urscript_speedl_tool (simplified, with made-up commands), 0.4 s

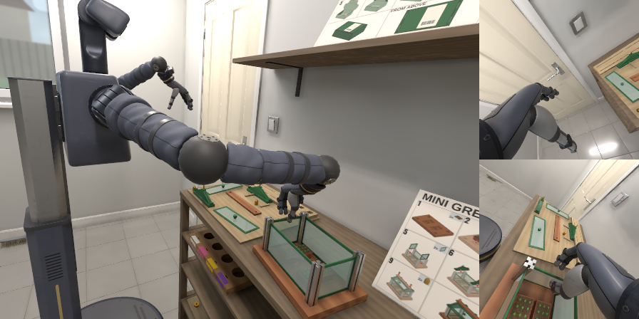R 175 351 681, -2 100 7, -28 -8 96, 28, tips 15 25 124, 23 68 125, 6 68 125, -10 40 65, -21 39 59. L -296 96 1269, 0 100 0, -79 0 -61, 96, tips 15 12 123, 21 -106 124, 4 -106 125, -13 -107 122, -28 -104 102. Base. Camera 484, 2 26 96, 100 -8 0

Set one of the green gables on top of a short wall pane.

right: speedl(in_tool([0.073, 0.150, -0.027, 0.02, -0.04, 0.48]), a=5)
right: rq_move(181)
right: set_thumb([0.000, 0.000, 0.000])
right: set_index([0.000, 0.000, 0.000])
right: set_middle([0.000, 0.000, 0.000])
right: set_ring([0.000, 0.000, 0.003])
right: set_little([0.000, 0.000, 0.000])
left: speedl(in_tool([0.000, 0.000, 0.000, 0.00, 0.00, 0.00]), a=5)
left: rq_move(0)
left: set_thumb([0.000, 0.000, 0.000])
left: set_index([0.000, 0.000, 0.000])
left: set_middle([0.000, 0.000, 0.000])
left: set_ring([0.000, 0.000, 0.000])
left: set_little([0.000, 0.000, 0.000])
set_base([0.000, 0.000, 0.000])
